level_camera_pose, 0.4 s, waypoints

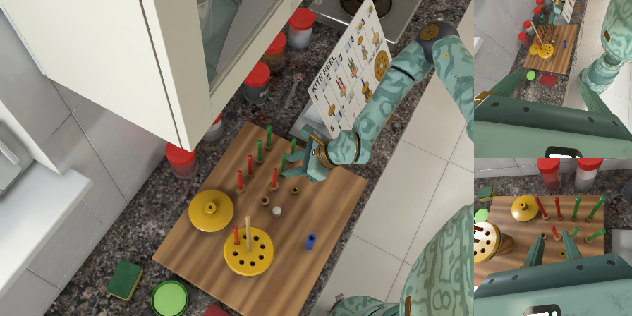R 102 1116 567, -64 75 16, 25 1 97, 36. L 34 814 -38, 4 67 74, 83 39 -39, 110. Camera 1325, -3 88 47, 100 3 0
R526779392436575516525501597036 L508704240504567574583539461110

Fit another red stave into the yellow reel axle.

R517790394436575516525501597036
